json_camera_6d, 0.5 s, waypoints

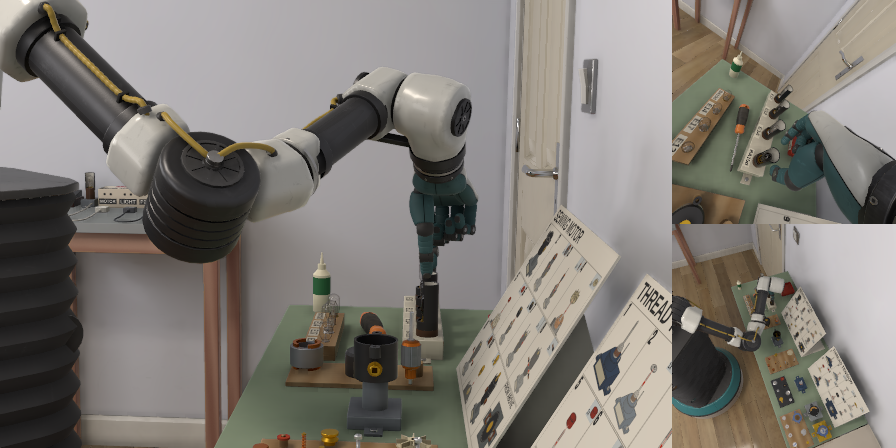R 118 49 1242, -1 99 15, 23 -15 96, 22, tips 15 21 124, 16 72 125, 6 43 74, -10 40 66, -21 39 60. Base. Camera 357, 1 -99 -15
{"arm": {"position": [0.118, 0.049, 1.242], "rotation": [-0.974, -0.041, 0.222, 0.225, -0.146, 0.963], "gripper": 0.022, "thumb": [0.015, 0.021, 0.124], "index": [0.016, 0.072, 0.125], "middle": [0.006, 0.043, 0.074], "ring": [-0.010, 0.040, 0.066], "little": [-0.021, 0.039, 0.060]}, "base": [0.000, 0.000, 0.000]}

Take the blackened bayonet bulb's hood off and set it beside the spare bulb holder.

{"arm": {"position": [0.118, 0.091, 1.249], "rotation": [-0.976, -0.042, 0.213, 0.217, -0.145, 0.965], "gripper": 0.022, "thumb": [0.015, 0.020, 0.124], "index": [0.015, 0.073, 0.125], "middle": [0.006, 0.044, 0.075], "ring": [-0.010, 0.040, 0.066], "little": [-0.021, 0.039, 0.059]}, "base": [0.000, 0.000, 0.000]}
